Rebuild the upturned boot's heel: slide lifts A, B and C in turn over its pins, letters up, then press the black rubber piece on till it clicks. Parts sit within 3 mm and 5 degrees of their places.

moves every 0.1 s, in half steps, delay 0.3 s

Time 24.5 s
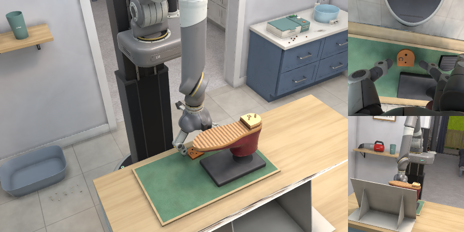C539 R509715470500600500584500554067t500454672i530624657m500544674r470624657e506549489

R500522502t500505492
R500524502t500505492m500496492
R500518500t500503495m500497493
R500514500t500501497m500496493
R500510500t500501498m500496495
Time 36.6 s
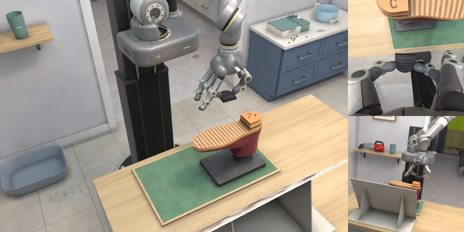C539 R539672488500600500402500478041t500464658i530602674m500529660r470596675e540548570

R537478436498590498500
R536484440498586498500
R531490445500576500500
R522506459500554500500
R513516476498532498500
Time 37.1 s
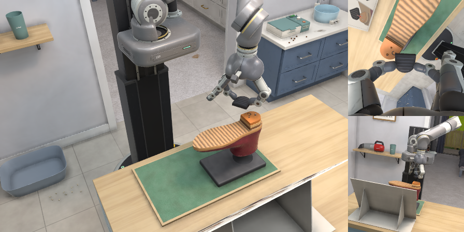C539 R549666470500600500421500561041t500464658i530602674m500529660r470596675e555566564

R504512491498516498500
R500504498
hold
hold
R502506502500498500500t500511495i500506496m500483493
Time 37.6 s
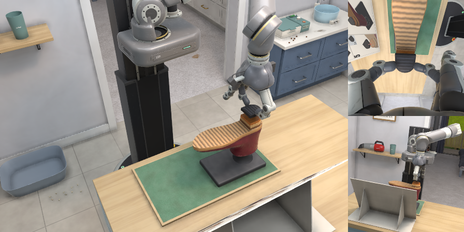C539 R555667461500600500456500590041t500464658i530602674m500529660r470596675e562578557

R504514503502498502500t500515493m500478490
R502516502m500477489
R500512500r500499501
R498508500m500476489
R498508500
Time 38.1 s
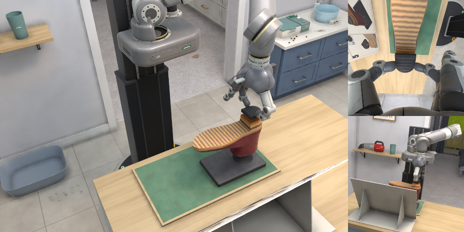C539 R555669461499600501455499589042t500464658i530603673m500529660r470596675e562579557

R500510500
R500510500
R500512500
R500518500
R500526500
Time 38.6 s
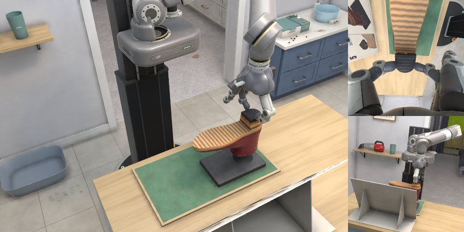C539 R555671461499600501455499589042t500464658i530603673m500529660r470595676e563580557

R500530500
hold
R500524500
R500514500
R500504500
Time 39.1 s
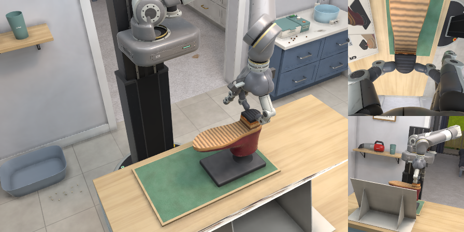C539 R555672461500600500455500590043t500463657i530603673m500530658r470595676e563581557

R500496500
R500492500
R500492500t500516494m500476488
hold
hold
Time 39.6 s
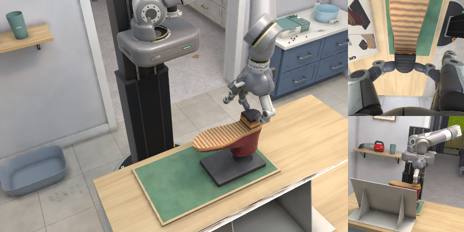C539 R555672461499600501455499590042t500463658i530603673m500529660r470595676e563580557

Rt500508497i500502499m500487495
R500496500t500500499i500501500m500499500
Rt500498502m500501500
Rt500497504m500503500
R500494500t500495508i500499501m500505500
R500488500t500493512i500508495m500513511r500511494
R498478500t500485513i500513491m500514515r500517491
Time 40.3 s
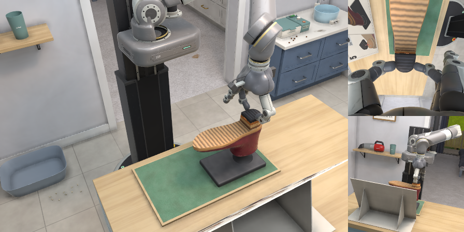C539 R555671461499600501455499590042t500463658i530603673m500529661r470595676e563580557

R498468500t500489510i500510493m500511513r500520488
R500446500t500494505i500512491m500508508r500516489e489476506
R500426500r500512491
R498414502500500498500i500509493r500509492
R498412500i500508493m500501500
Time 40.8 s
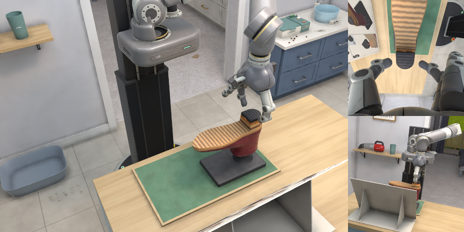C539 R555665461499600500455499589075t500448675i530613667m500546676r470613667e561576558

R500430500500500500500i500505496r500502498
R500454500i500503497r500503497
R500478500r500503497
Ri500502498r500505496
Rr500503497
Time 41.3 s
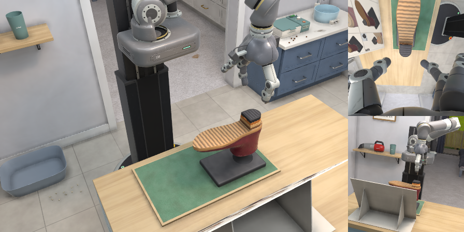C539 R555645461501600500455500589078t500448676i530624658m500550678r470620661e556566560

Ri500504496
Rr500505496
R500500500r500503497
Ri500504496
Rr500505496
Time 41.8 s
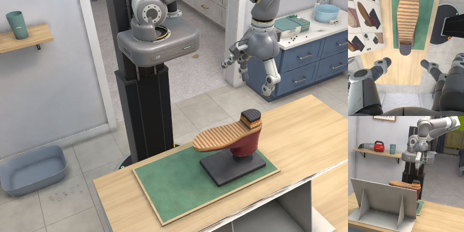C539 R555642461500600500455500589078t500449676i530622659m500550678r470619662e555564560

Rr500505496
hold
Rr500504496
Rr500502498
hold
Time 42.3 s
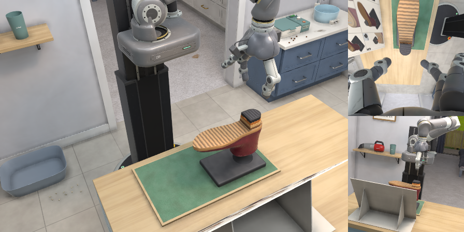C539 R555642461500600500455500589078t500449676i530622660m500550678r470621660e555564560

hold
hold
hold
hold
hold
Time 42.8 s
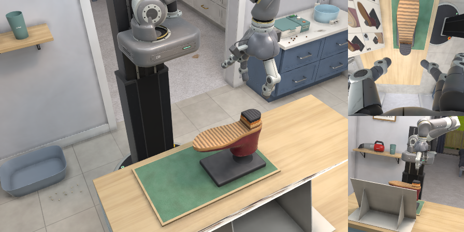C539 R555642461500600500455500589078t500449676i530622660m500550678r470625657e555564560

hold
hold
hold
hold
hold
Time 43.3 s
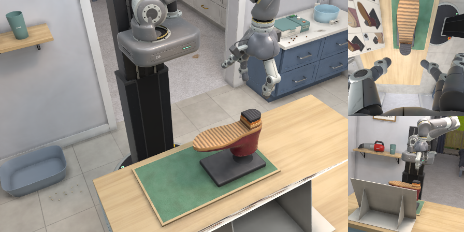C539 R555642461500600500455500589078t500449676i530622660m500550678r470625657e555564560

done
